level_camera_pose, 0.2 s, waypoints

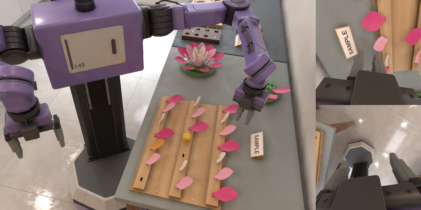R -297 606 460, 0 100 0, -94 0 -35, 94. L 299 725 672, -2 100 -4, -82 0 57, 23. Base. Camera 840, 1 70 71, 100 -1 0
R426652365500600500406500465094 L575681418498600496418500557023 B500500500

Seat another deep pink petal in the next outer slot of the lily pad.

L569681415495600497456500590023
